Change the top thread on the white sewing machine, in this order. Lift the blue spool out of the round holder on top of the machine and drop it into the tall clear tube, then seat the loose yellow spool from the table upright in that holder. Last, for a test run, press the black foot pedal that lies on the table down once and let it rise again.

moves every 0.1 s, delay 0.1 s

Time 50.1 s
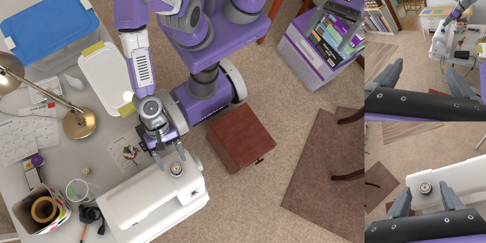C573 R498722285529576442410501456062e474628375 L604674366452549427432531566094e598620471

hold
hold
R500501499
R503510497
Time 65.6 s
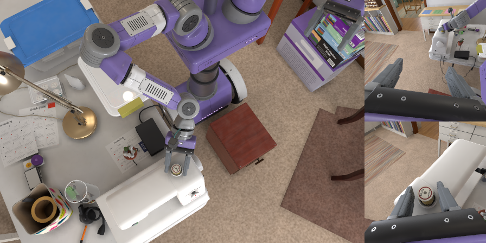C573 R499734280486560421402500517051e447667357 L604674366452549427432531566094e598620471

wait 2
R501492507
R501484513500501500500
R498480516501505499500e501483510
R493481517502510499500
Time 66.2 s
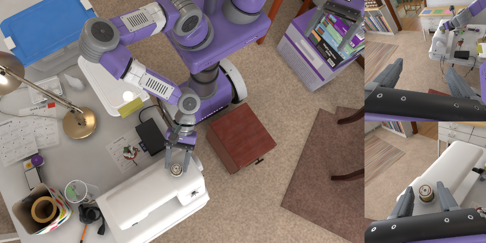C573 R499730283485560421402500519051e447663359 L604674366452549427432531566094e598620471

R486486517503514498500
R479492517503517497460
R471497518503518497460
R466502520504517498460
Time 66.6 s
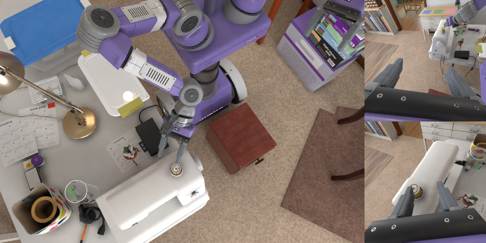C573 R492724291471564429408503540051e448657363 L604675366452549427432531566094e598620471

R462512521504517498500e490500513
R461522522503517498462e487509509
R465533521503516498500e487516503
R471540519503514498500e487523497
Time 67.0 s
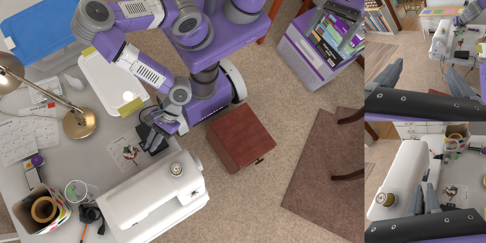C573 R476731300457568441421503562011e444656368 L604674366452549427432531566094e598620471

R478544520503513498500e489529492
R484546522502512498500e490533490
R490547524502510499500e491536489
R494545527502509499500e493538490
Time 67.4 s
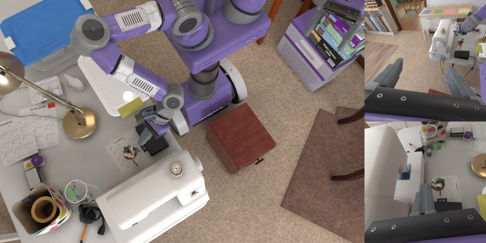C573 R466753311448572454436502577000e438672364 L604674366452549427432531566094e598620471

R497544529502509499500
R500543531502509498500
R502542533502508498500
R503540534502508499500
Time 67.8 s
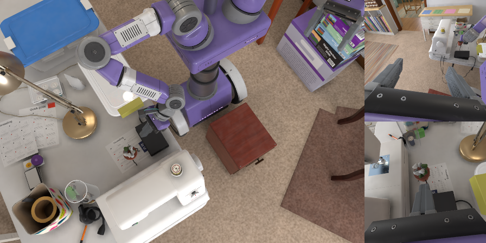C573 R465772324444575464447501584000e436689361 L604674366452549427432531566094e598620471

R503535532501507499500
R503530528501506499500
R502523521501504500500e500528503
R502515514501503500500
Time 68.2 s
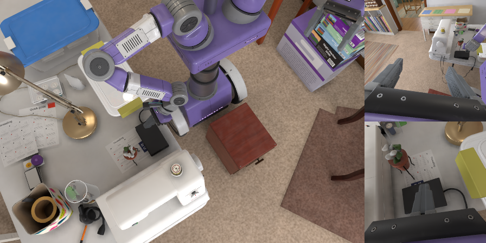C573 R467785336442576469454501589000e436704361 L604675366452549427432531566094e598620471

R501508508
hold
hold
hold
R495509498
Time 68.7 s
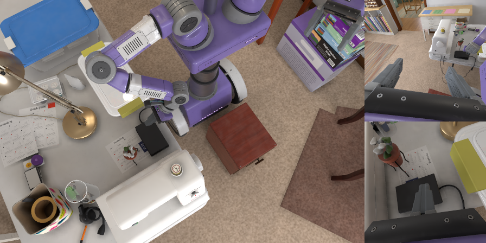C573 R467787338442576471455500589000e436706362 L604674366452549427432531566094e598620471

R491518496
R491523496
R492523497
R495520498
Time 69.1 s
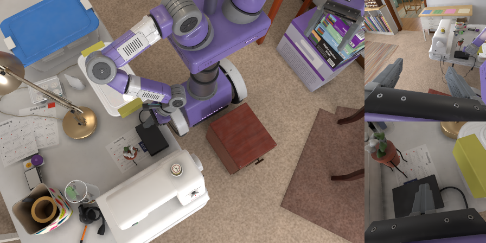C573 R464795337442576471456500590000e436710363 L604674366452549427432531566094e598620471

R498516500
R499513501
R500512501
R500512500
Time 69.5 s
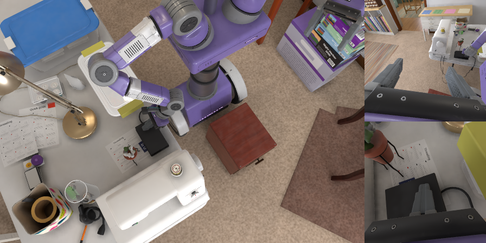C573 R462802337441576471455500590000e437714363 L604674367452549427432531566094e598620471

R500510500
R501507499
hold
hold
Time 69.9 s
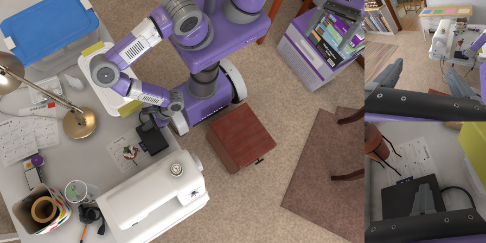C573 R462804337441575471456500590000e437715363 L604674367452549427432531566094e598620471

R501495499
R501485498
R503479495
R504475491500500499540
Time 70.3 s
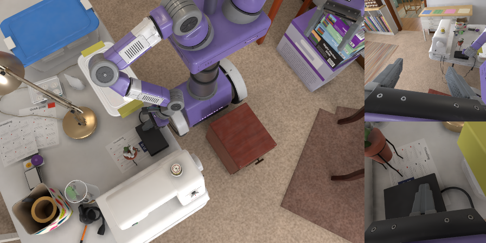C573 R463800336442576471455500590000e436711363 L604675366452549427432531566094e598620471

R507468484500500500540
R510464479500500500540
R511465478500500500540
R510469480500500500540e504481492
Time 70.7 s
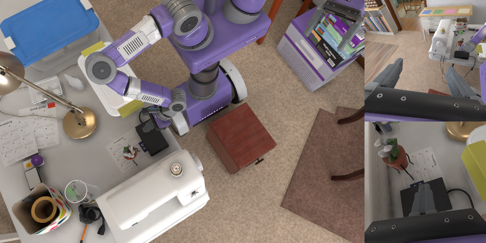C573 R465788330442576471455500589006e437703360 L604674366452549427432531566094e598620471

R507477485500500500540e503487495
R504485491500500500540e503491496
R502492495500500500540e502496498
R501498498500500500530
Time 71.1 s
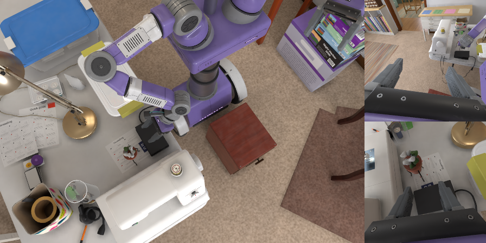C573 R469777324442576471455500589064e439697357 L604674366452549427432531566094e598620471

hold
hold
hold
hold
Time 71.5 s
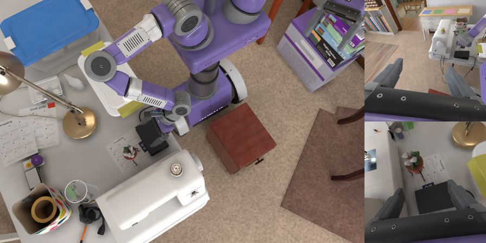C573 R469777323442576471455500589094e439697357 L604674366452549427432531566094e598620471

hold
hold
hold
hold
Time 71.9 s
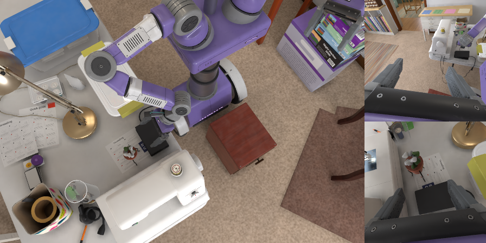C573 R469777323442576471455500589094e439697357 L604674366452549427432531566094e598620471

hold
hold
hold
hold
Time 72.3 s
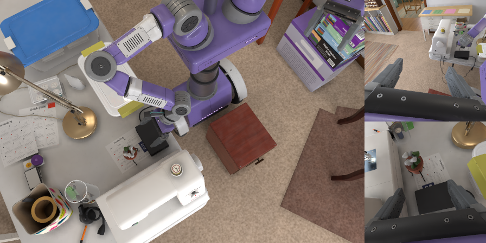C573 R469777323442576471455500589094e439697357 L604674366452549427432531566094e598620471

done
